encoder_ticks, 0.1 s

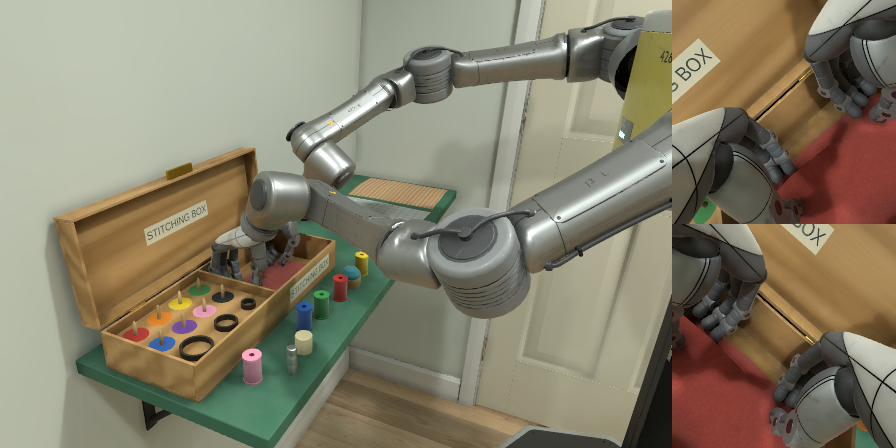R joints 80 24 -91 60 -125 54 -104, 749 -19 20, -2 1 -100, 99 -11 -2, 9, tips 18 43 130, 24 67 133, 6 70 133, -11 70 132. L joints 52 26 -51 72 41 -57 26, 783 98 22, -2 0 -100, -91 42 2, 25, tips 15 -30 134, 25 -71 135, 7 -71 135, -11 -70 132. Torso joints 740. Base. Camera 490 875 498, 14 -91 -39, -99 -17 3
2953,2320,1012,2729,627,2663,868,9,18,43,130,24,67,133,6,70,133,-11,70,132,2635,2342,1464,2872,2513,1405,2339,25,15,-30,134,25,-71,135,7,-71,135,-11,-70,132,740,0,0,2048

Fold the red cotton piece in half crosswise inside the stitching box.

2953,2316,1013,2720,631,2664,862,20,16,34,134,25,70,135,6,69,136,-11,68,132,2638,2337,1462,2862,2510,1406,2339,4,16,-46,129,24,-63,133,7,-67,134,-11,-67,132,740,0,0,2048
